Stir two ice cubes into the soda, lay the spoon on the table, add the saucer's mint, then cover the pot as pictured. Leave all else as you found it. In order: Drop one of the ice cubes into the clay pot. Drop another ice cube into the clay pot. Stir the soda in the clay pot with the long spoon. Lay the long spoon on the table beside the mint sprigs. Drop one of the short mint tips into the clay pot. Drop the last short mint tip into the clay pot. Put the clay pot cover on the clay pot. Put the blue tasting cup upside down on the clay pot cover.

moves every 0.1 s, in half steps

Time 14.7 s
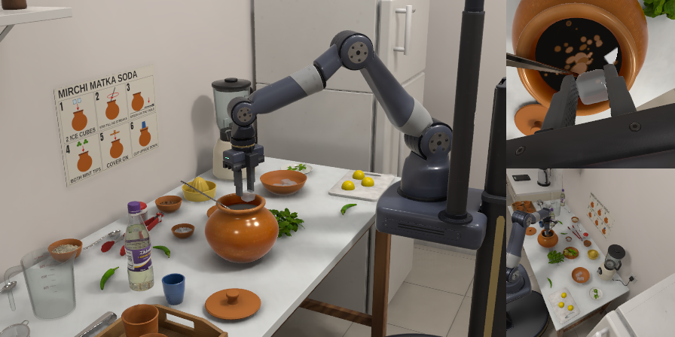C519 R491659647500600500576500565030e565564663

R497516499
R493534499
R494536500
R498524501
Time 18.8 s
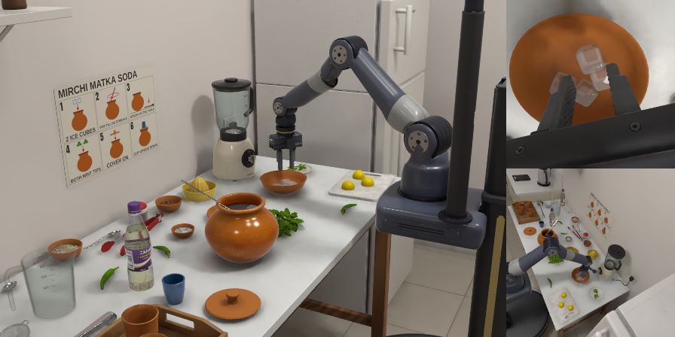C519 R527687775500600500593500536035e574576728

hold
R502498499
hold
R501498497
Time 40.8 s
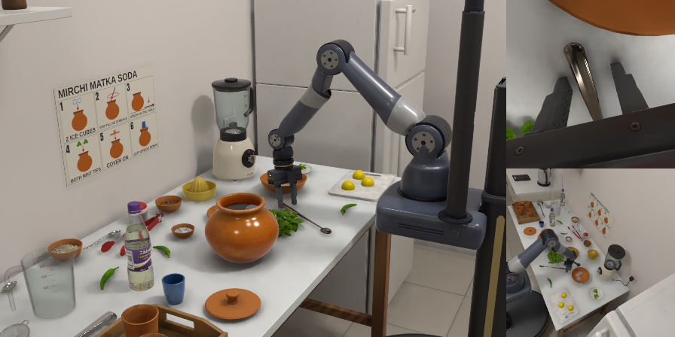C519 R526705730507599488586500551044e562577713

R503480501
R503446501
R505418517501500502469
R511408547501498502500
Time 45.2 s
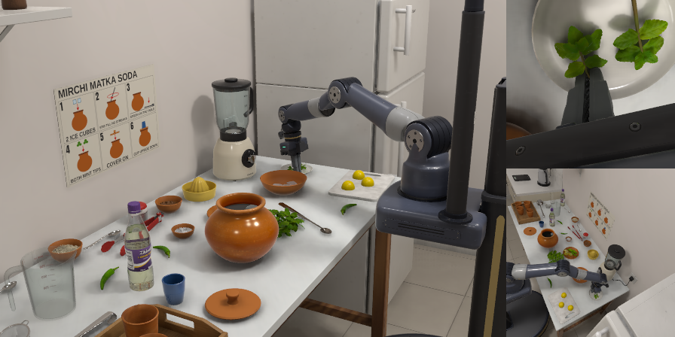C519 R541704809512598488571500570003e576613751

R500474500
R500448494
R493438468
R482442438
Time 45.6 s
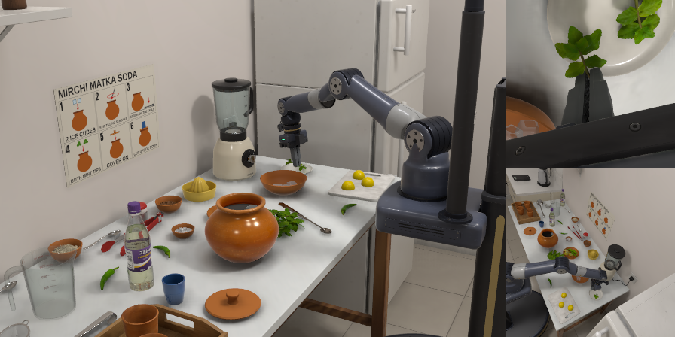C519 R540695805512598488571500570003e576605749

R474442413
R471444400501500502500
R470446393
R469450391500502500500
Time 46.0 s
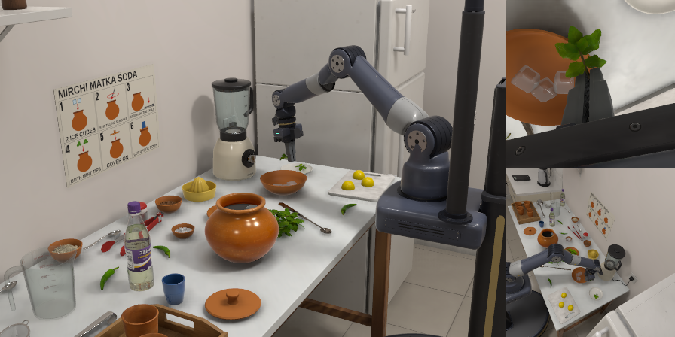C519 R533683783511599489571500570003e574585736

R469454390500502500500
R468456388501502502500
R469458385
R470462387501502502500
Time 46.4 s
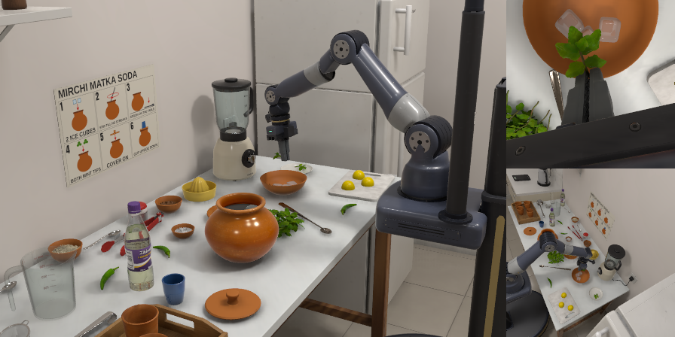C519 R526674759510599489572500569003e574571721

R470464387
R469466385
R468468383498502501500
R469470385
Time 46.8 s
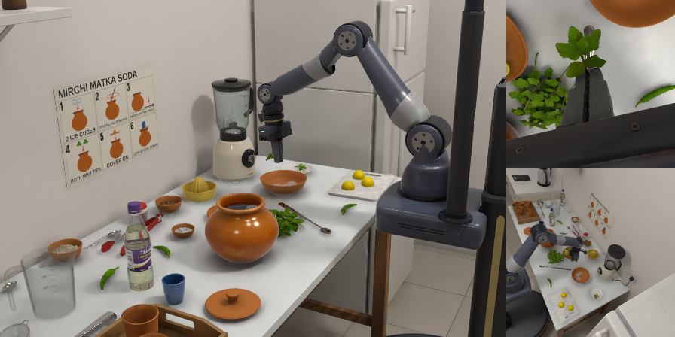C519 R518667734510599490573500568003e574563707

R470470382498502501500
R471472384498504501500
R470476382
R468478383497502499500
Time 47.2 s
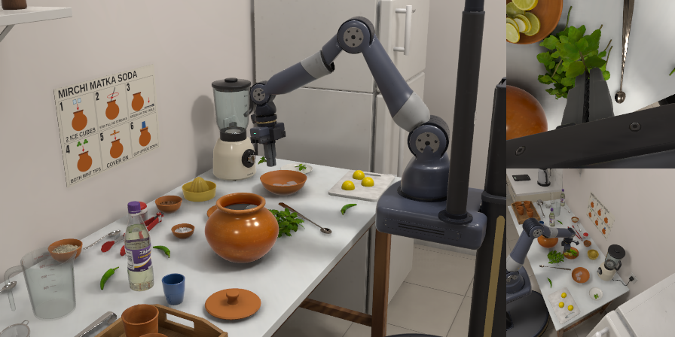C519 R511662709509599489575500567003e574558694

R470480382
R469480381497502499500
R470482382
R470486382
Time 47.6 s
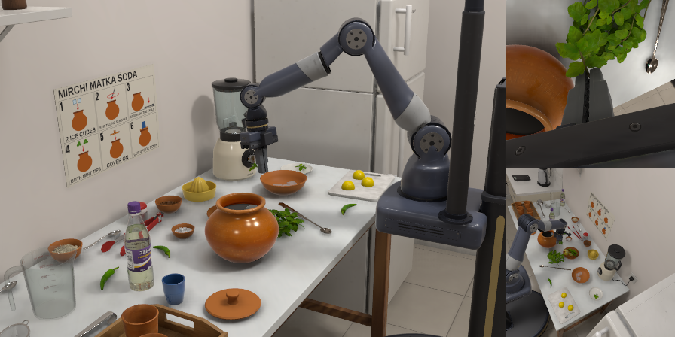C519 R504658683510599488575500566003e572558683

R471488384497502499500
R469490381
R471496384
R471500386
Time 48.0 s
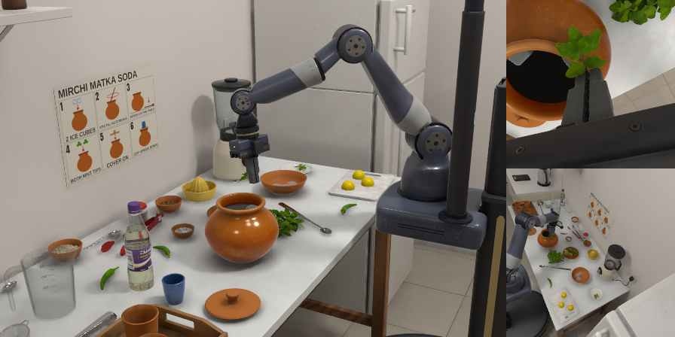C519 R497657657511599487576500565003e567561672

R476506402499500498500
R482514421
R488532451
R496544476
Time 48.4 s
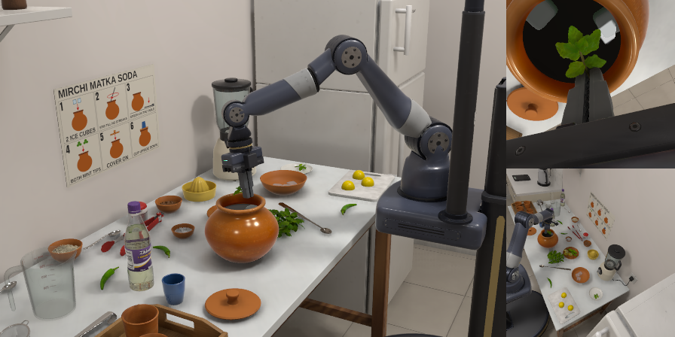C519 R493662642512598487576499565003e562567664

R500544494
R503536501
R503520501
hold
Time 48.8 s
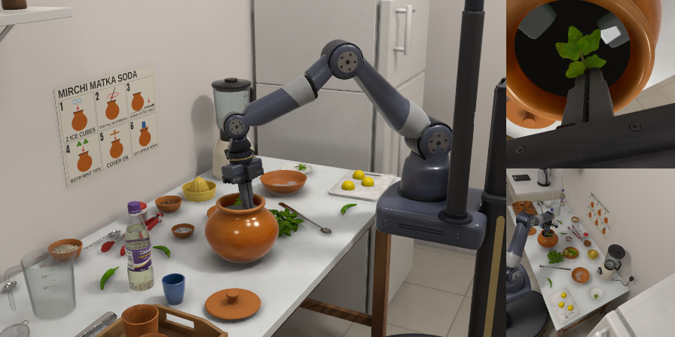C519 R493669642512598487576500565003e559570663

R501498502
hold
hold
hold
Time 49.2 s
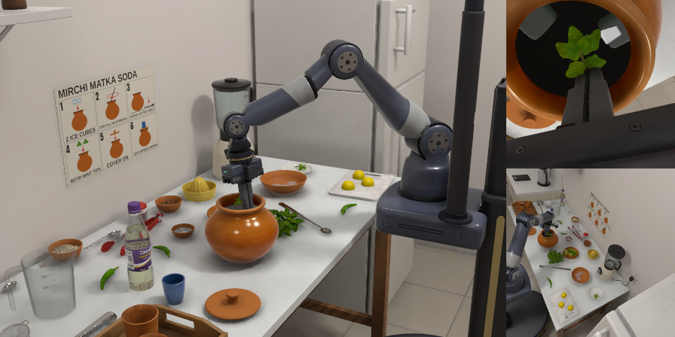C519 R493669642511598487576500565003e559570663

R503498503
hold
R503498503
hold
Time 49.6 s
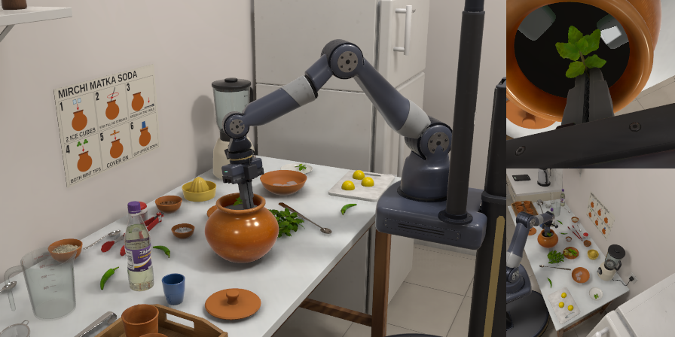C519 R493669642511598487576500565003e559570664

hold
hold
R503498501500502500511
hold
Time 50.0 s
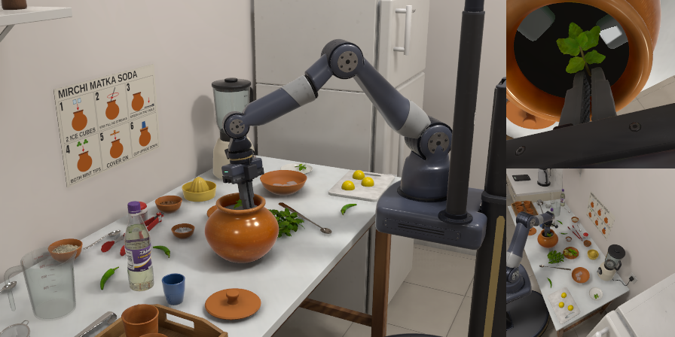C519 R493669643511598487576500564010e559570664

hold
hold
R503484501
R503458501
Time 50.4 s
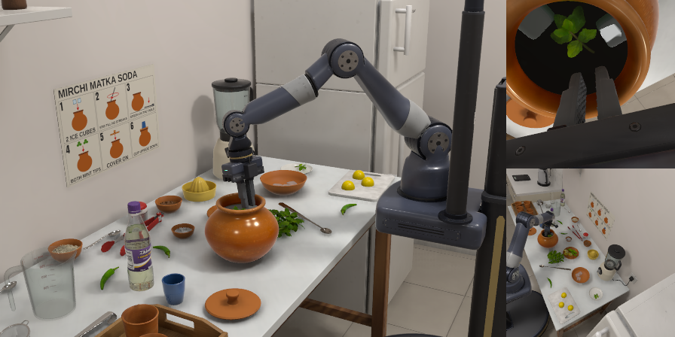C519 R493666643512598487576500564014e560570664

R507446521499498503500
R517454556
R527470589499498503500
R533484610498498505500
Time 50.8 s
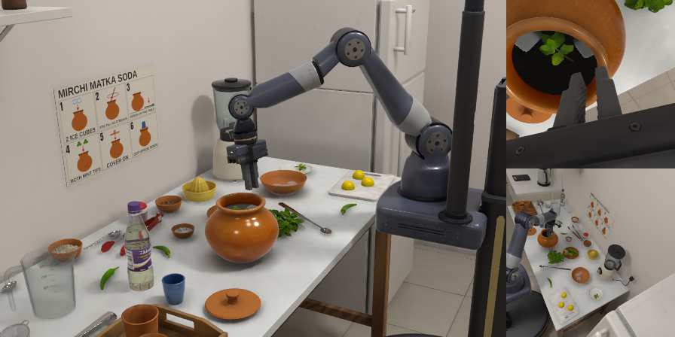C519 R497658656510599486576502566014e566563669

R535494620499498507500
R535500624499498509500
R535504624501496508500
R534506622501496508500
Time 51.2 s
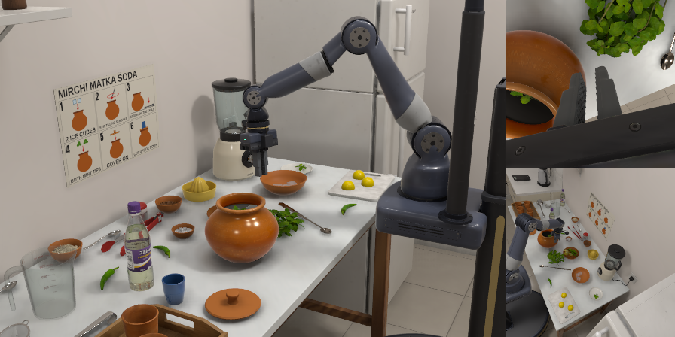C519 R504658683504599486574507567014e573557681

R532508623501496508500
R533510625504496509500
R533514625504496509500
R533514625504496509500
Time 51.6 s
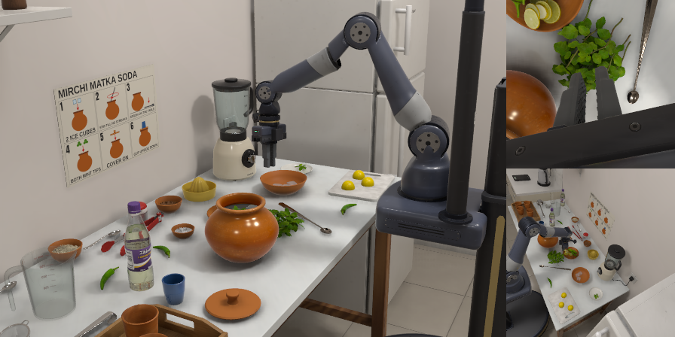C519 R511661709497599487571511569014e578555692

R531516624507496510500
R532516623508494509500
R533518625508494508500
R531518626508496508500
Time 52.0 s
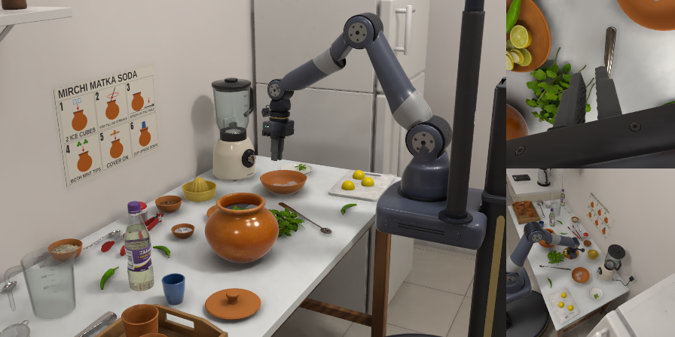C519 R518665736491599491567512573014e580557703

R531520624509496507500
R531520624511496506500
R531522624510496504500
R531524624510496504500
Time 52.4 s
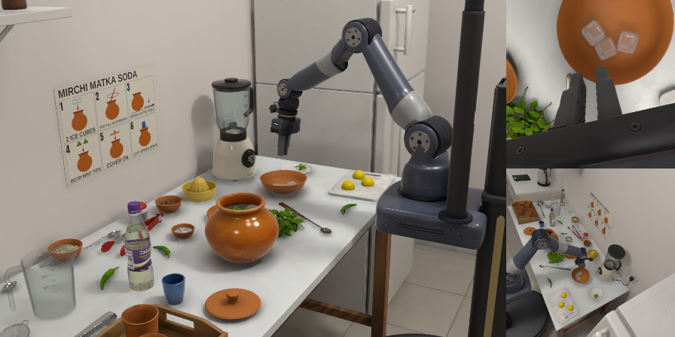C519 R524670763488599498565510576014e582562716

R530524622510496504500
R532524621510496502500
R530526622510496502500
R530528622509496501500
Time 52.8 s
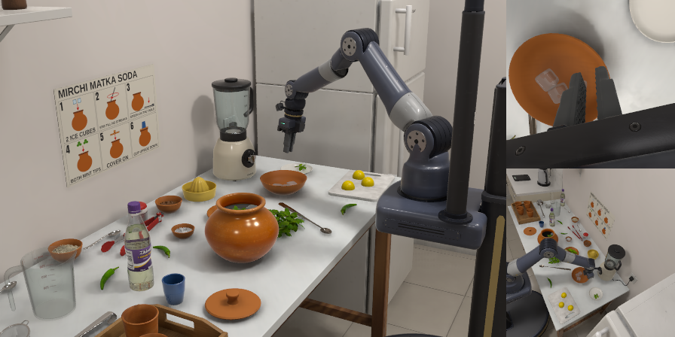C519 R531676790485599504562506578014e583571729

R530530622511496500500
R529532620511498500500
R529532616508498499500
R525532606506498500500
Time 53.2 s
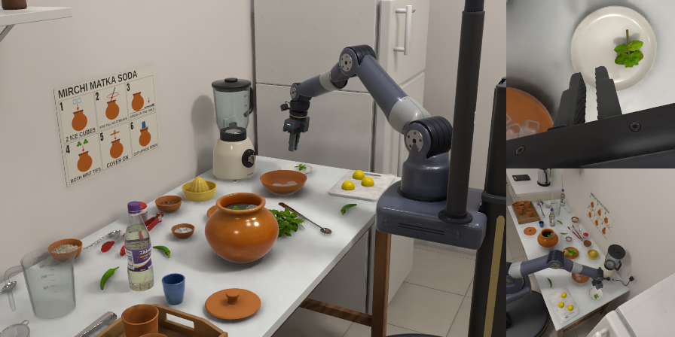C519 R537683816486599509560501580014e584585743

R520534589
R514534564
R509532537
R504532514
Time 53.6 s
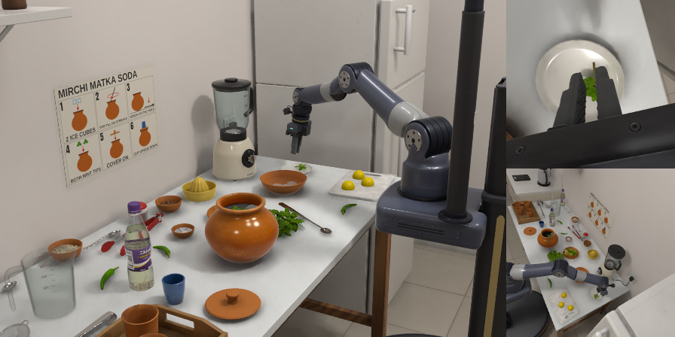C519 R540691828486599510560500580014e585601752

R501526502
hold
hold
hold
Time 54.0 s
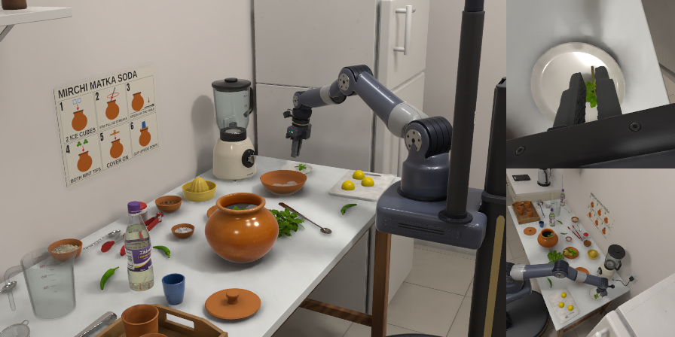C519 R540693828486599510560500580014e584603753

hold
hold
R500498496
R500498494
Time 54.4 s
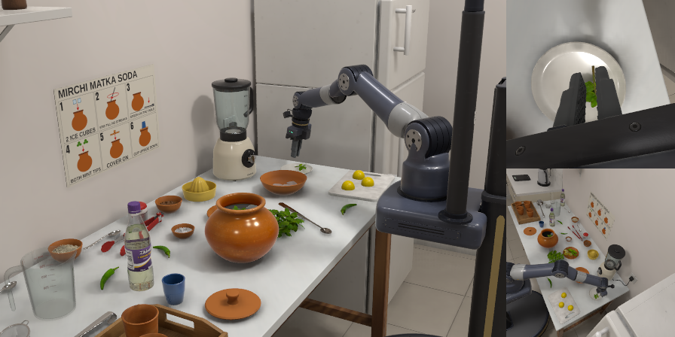C519 R540693828486599510560500580014e584603753

hold
hold
hold
R503514501500516500500
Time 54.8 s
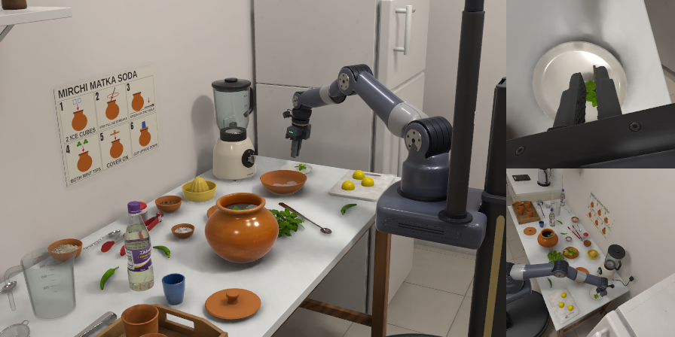C519 R539693828486599510561500579014e584603753

R504530500500530500500
R502538499500528500500
R502534499500516500500
R500532500
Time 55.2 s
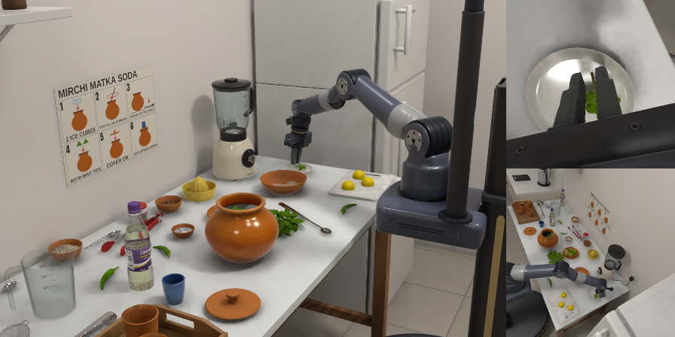C519 R540702828488599512573500568014e583607753

R500526500
R502514499
R502502499503500501493
hold
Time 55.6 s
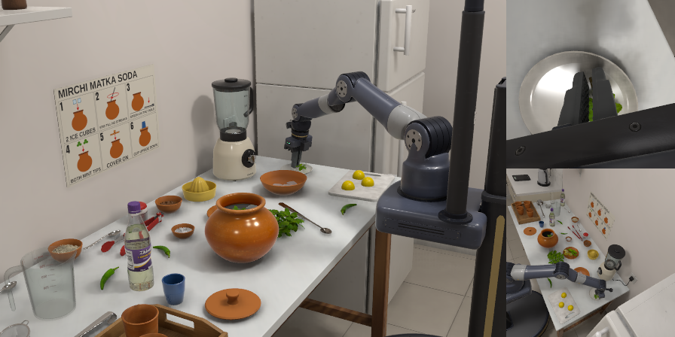C519 R540704828488598513574500568003e583609754

R501498497500500500500
R501500497500500500497
R501498497500500500503
hold
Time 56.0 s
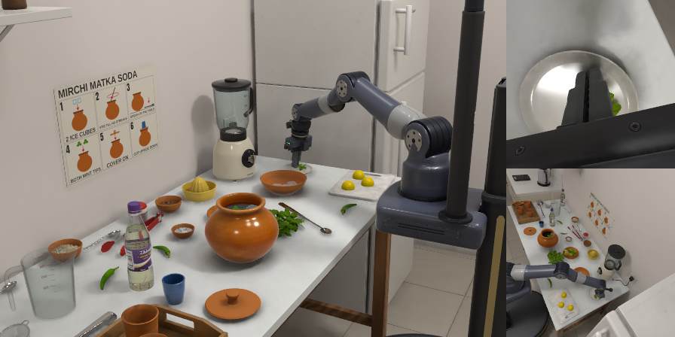C519 R540704828488598513574500568002e583609754

hold
hold
hold
hold
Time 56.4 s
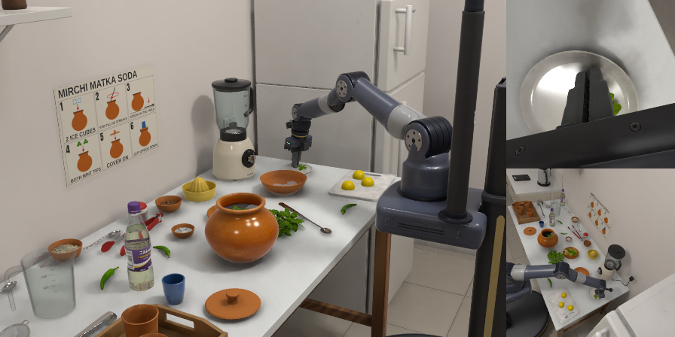C519 R540704828488598513573500568003e583609754

R502474499
R500452494
R490444467
R478452438
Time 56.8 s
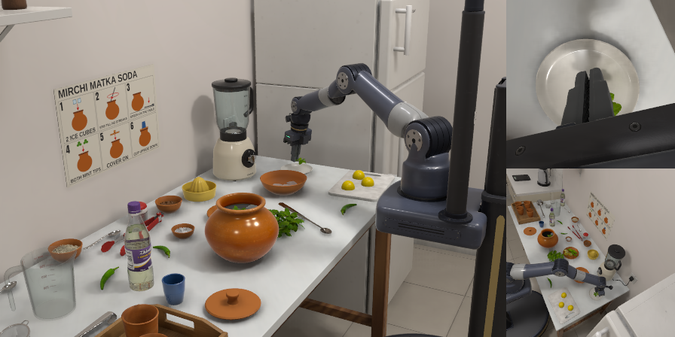C519 R538696824488598513574500568003e583602752

R468452409500498500500
R466454393497496499500
R464456385497496499500
R464460385499496498500
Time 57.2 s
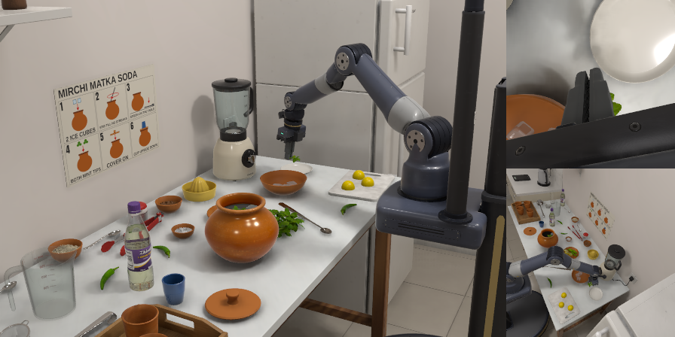C519 R530686801488599512572500569003e580584739

R464460383499494498500
R464460383497494499500
R464464383498494501500
R464466385498494501500
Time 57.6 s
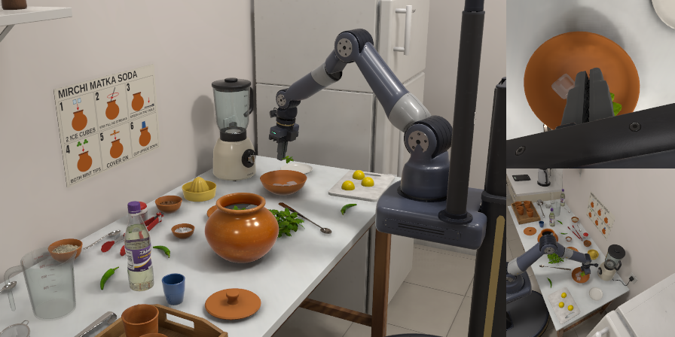C519 R522679776488599511569500573003e577570724

R464466385497494499500
R466468384497494499500
R465468380499492498500
R465468382500492500500
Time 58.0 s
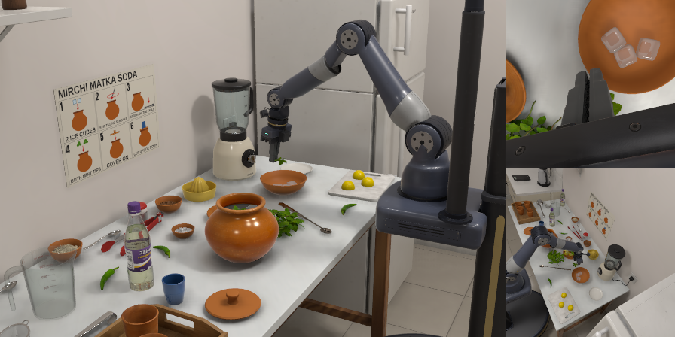C519 R514672751488599510565500576003e576562710

R464470385500492500500
R463472381498492501500
R465472380497494499500
R466474384500494500500
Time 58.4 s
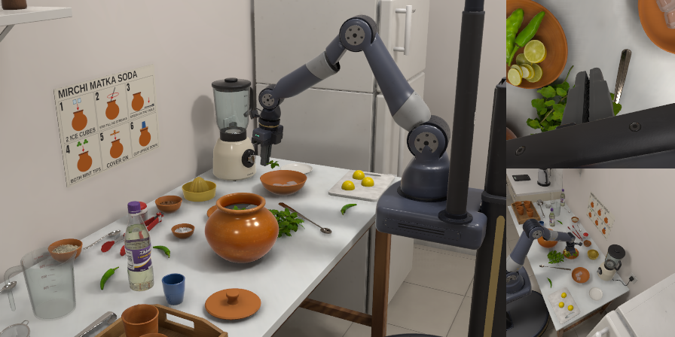C519 R506666725488599510561500579003e576558697

R465474382500492500500
R467476381500492500500
R465476380500494500500
R465478382498494501500
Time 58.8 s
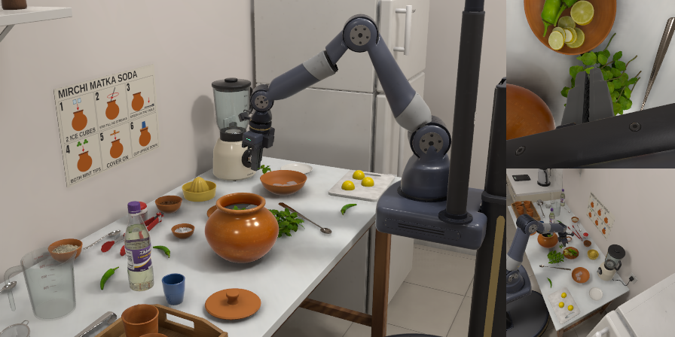C519 R498661699488599510557499582003e575556685

R466480380499494503500
R467482381499494503500
R467486381500494500500
R465488382500494500500
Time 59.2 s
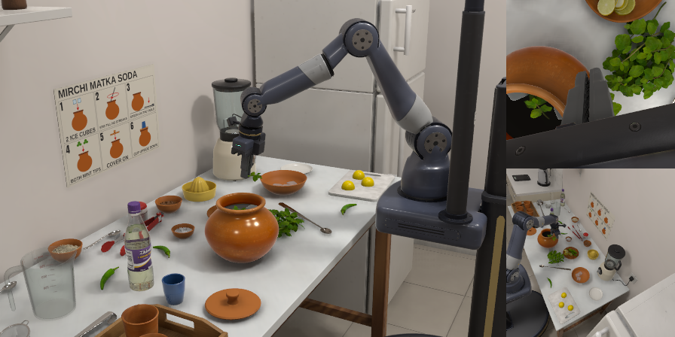C519 R490658673487599510553499585003e572558674

R468492383499494503500
R469494385499494503500
R473502396
R479514413498496501500
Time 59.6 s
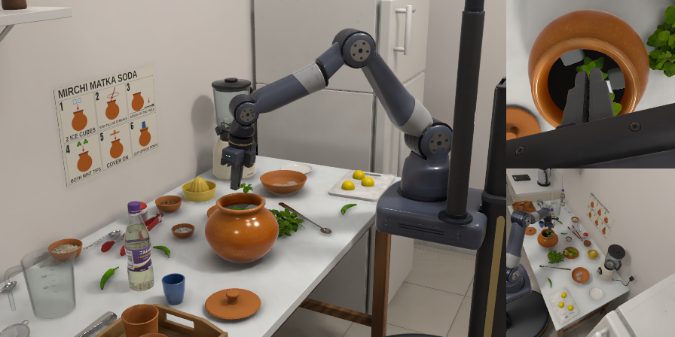C519 R483658649486599509550499586003e567563663

R486532445
R494546474
R500546494501500502500
R502536499
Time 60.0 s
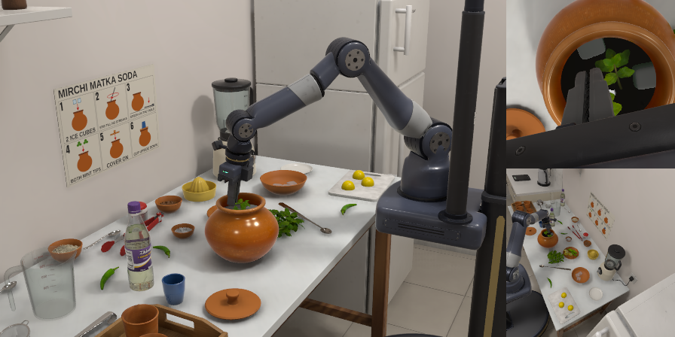C519 R481667644485598509549500587003e562568659

R503520501
hold
hold
hold
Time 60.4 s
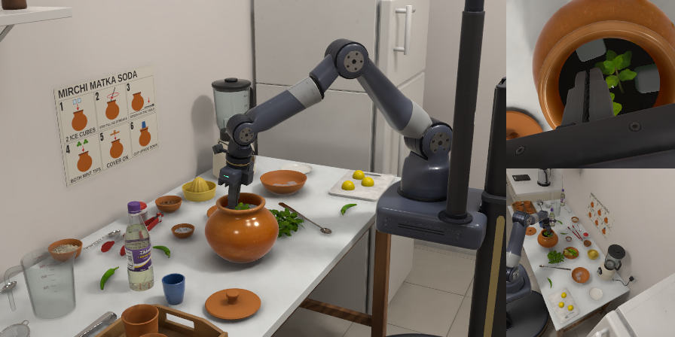C519 R481669644485598509549500587003e562569658

hold
R502498504
R502498506
hold
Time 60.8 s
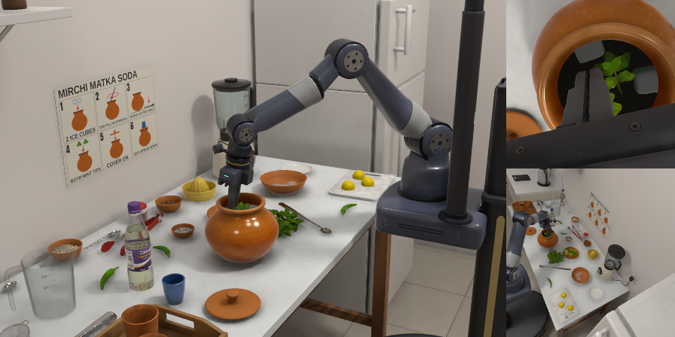C519 R481669645485598509549500587003e562569658

hold
hold
R503498501500500500511
hold
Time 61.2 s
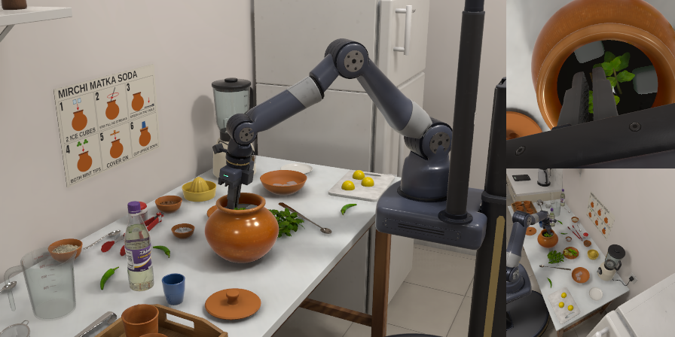C519 R481669645485598509549500587012e562569658

hold
hold
R503486501
R503464501
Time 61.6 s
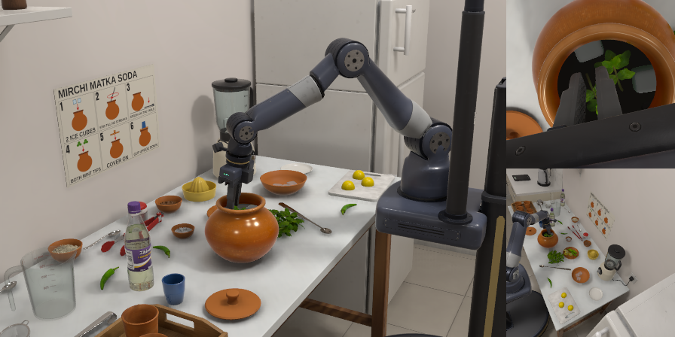C519 R482667645485598509549500587014e562569659

R501452487498496501500
R498456460499492503500
R496470428502484504534
R496480402502476504500
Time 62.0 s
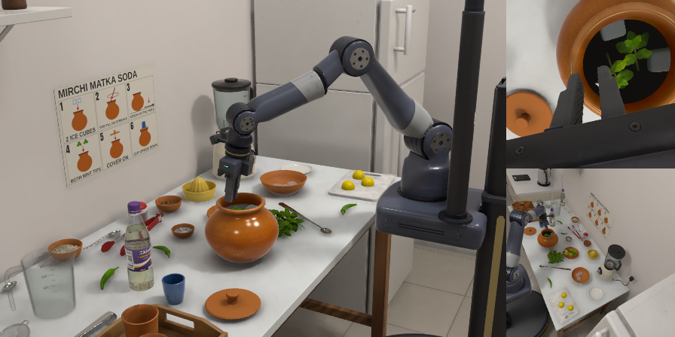C519 R480659633482598508541500591022e564567656

R496488387500468506500
R499496383501464508500
R501510384501462508500
R502520386501462508500
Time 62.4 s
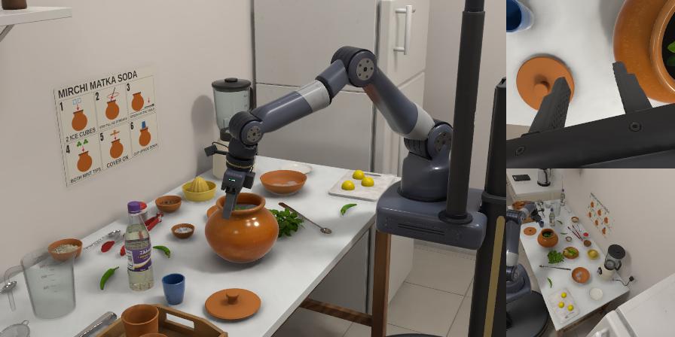C519 R480659608476597504516500599048e564572644

R505532389499462507500
R509544392499462507500
R512556404501466508500
R515570411500470506500
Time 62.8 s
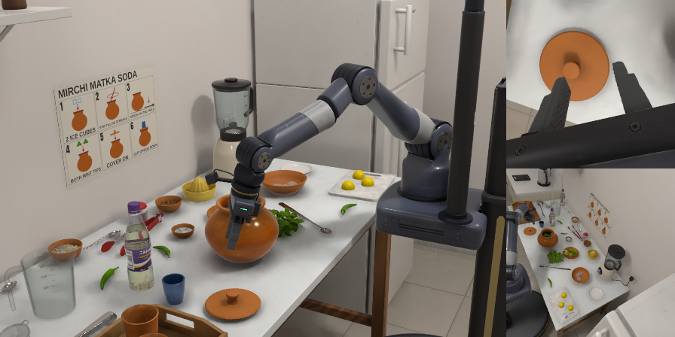C519 R481670585471596497489499599048e563581633

R517574432498480505500
R514572457499490503500
R509558479
R504546494
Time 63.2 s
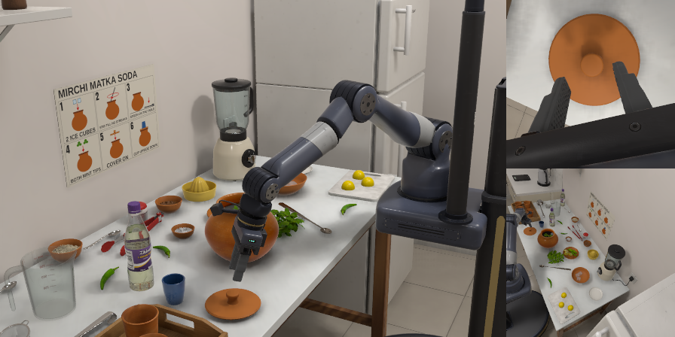C519 R483685577470595495482499598048e562590626

R503526501498500501500
hold
R501500502
hold
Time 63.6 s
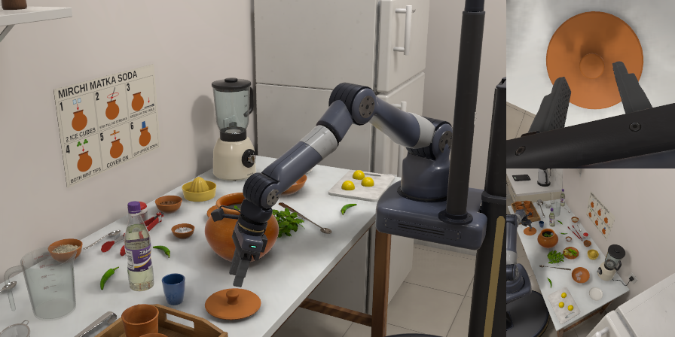C519 R483687577470595494482500598048e561592626

hold
R494516500
R487536499
R489546500
